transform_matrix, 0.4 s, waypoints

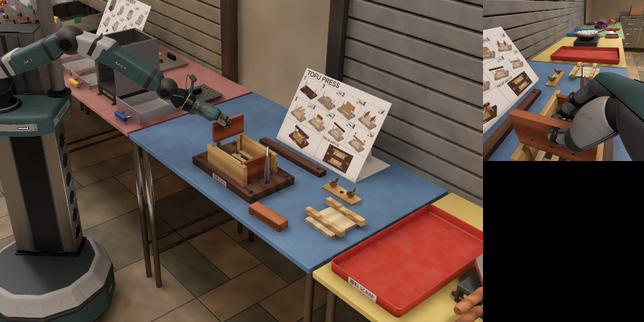R 106 816 1003, -46 55 -70, 75 66 3, 6, tips 16 34 125, 22 55 126, 4 55 125. Base. Camera 2004 974 1965, -86 -5 -51, -5 100 -1
matrix: -0.484 0.747 -0.456 0.106 0.510 0.664 0.547 0.816 0.711 0.032 -0.702 1.003; gripper: 0.006; thumb: 0.016 0.034 0.125; index: 0.022 0.055 0.126; middle: 0.004 0.055 0.125
base: 0.000 0.000 0.000

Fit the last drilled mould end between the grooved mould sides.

matrix: -0.493 0.742 -0.454 0.105 0.505 0.669 0.545 0.815 0.708 0.040 -0.705 0.996; gripper: 0.000; thumb: 0.018 0.054 0.118; index: 0.021 0.042 0.121; middle: 0.004 0.050 0.123
base: 0.000 0.000 0.001
